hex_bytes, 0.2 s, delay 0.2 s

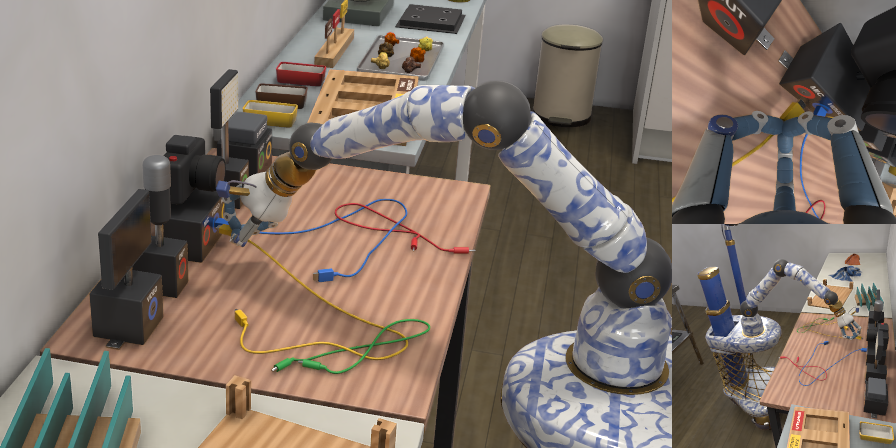R -140 919 1693, -51 80 31, 15 -27 95, 0, tips 0 -9 133, 5 3 131, -7 6 134. Base. Camera 989, 2 47 88, 100 -3 0

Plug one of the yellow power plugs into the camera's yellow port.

7679B783589383574EFFF800800800800800800800800800800800800
